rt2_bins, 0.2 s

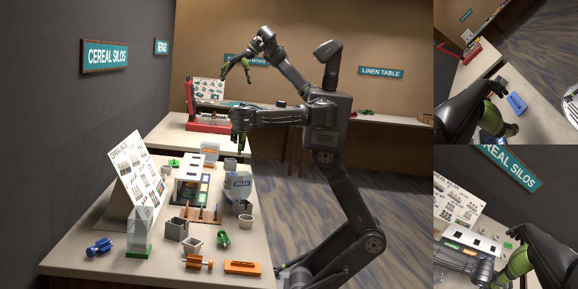R 418 81 507, 0 0 -100, 100 0 0, 96, tips 15 -12 123, 21 106 124, 4 106 125, -13 107 122, -28 104 102. L 379 -44 173, -1 -1 -100, -6 100 -1, 67, tips 15 -6 125, 24 -88 125, 6 -88 125, -10 -40 66, -21 -39 60. Base. Camera 161 1773 605, 18 -96 -22, -97 -20 10

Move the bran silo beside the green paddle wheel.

0 128 128 128 128 128 128 0 128 128 128 128 128 128 128 128 128 128 128 128 128 128 128 128 128 128 128 128 128 75 128 128 128 128 128 128 128 128 128 128 128 128 128 128 128 128 128 129
